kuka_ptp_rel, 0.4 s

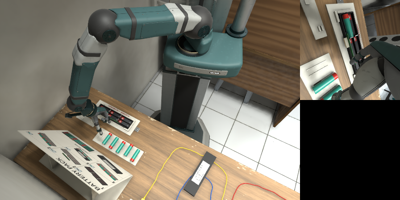R joints 54 69 87 48 118, 337 -343 875, 39 36 -85, -92 6 -40, 51, tips 15 2 124, 15 91 125, 7 44 74. Torso joints 838. Base. Camera 756 -7 1832, -54 -14 -83, -22 98 -2

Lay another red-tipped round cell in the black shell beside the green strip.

PTP_REL {A1 -4.35, A2 15.33, A3 -27.86, A4 29.42, A5 17.96}
GRIP(51.2)
